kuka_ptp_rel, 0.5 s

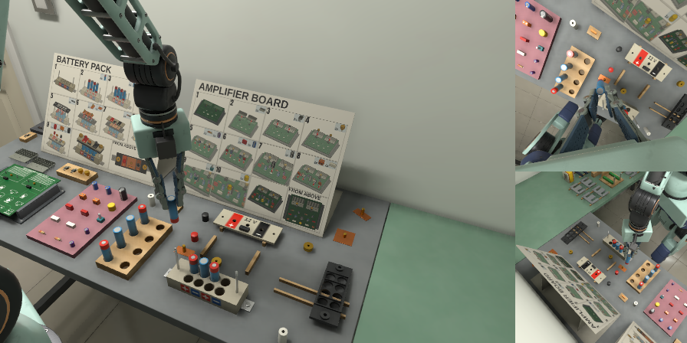R joints -20 22 9 119 -5 39 -33, 399 191 161, 0 1 -100, 90 -43 0, 17. Torso joints 394. Base. Camera 81 -350 675, 58 55 -59, 70 -72 2

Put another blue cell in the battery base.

PTP_REL {A1 14.14, A2 -4.60, A3 -2.11, A4 7.32, A5 1.81, A6 -2.89, A7 -17.23}
GRIP(9.1)
